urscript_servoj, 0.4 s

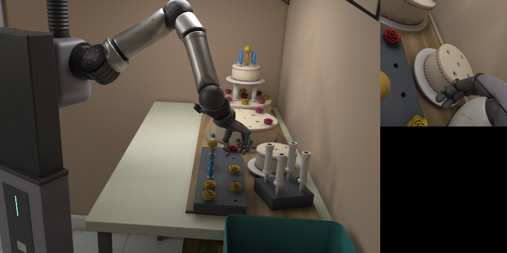R joints 142 38 -81 108 99 -55 -125, 188 -580 103, 1 1 -100, 85 -53 0, 36, tips 13 15 104, 19 63 105, 5 64 105, -8 33 55. Torso joints 774. Base. Camera -799 -1044 547, 80 51 -32, 54 -84 3
servoj([2.4788, 0.6602, -1.4077, 1.8811, 1.7245, -0.9677, -2.1787])
rq_move(140)
set_thumb([0.013, 0.015, 0.104])
set_index([0.019, 0.063, 0.105])
set_middle([0.005, 0.064, 0.105])
set_ring([-0.008, 0.033, 0.055])
set_torso([0.774])
set_base([0.000, 0.000, 0.0000])

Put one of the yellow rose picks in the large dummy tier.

servoj([2.4767, 0.7106, -1.4037, 1.8601, 1.7487, -0.9575, -2.2064])
rq_move(141)
set_ring([-0.008, 0.033, 0.056])
set_base([0.000, 0.000, -0.0001])
